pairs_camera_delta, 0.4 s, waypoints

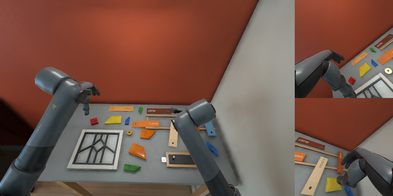R 203 114 640, 0 72 70, 45 -62 64, 37, tips 17 20 124, 26 74 125, 6 73 125, -13 40 67. L -250 18 609, 0 71 70, -5 70 -71, 96, tips 17 13 122, 29 -106 123, 6 -107 125, -13 -39 72. Base. Camera 683, 0 -71 -70

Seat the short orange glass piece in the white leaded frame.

R: rotation rx=+0.1 ry=+0.1 rz=-0.1 thumb thumb_x=+0 thumb_y=+0 thumb_z=+0 index index_x=+0 index_y=+0 index_z=+0 middle middle_x=+0 middle_y=-1 middle_z=+0 ring ring_x=+0 ring_y=+0 ring_z=+0 | L: position x=+10 y=+6 z=+5 rotation rx=+0.0 ry=+2.9 rz=+2.8 grip=-9 thumb thumb_x=+0 thumb_y=-10 thumb_z=+2 index index_x=-1 index_y=+10 index_z=+1 middle middle_x=+0 middle_y=+11 middle_z=+0 ring ring_x=+0 ring_y=-1 ring_z=-5 | base forward=+0 left=+0 turn_left=+0.0
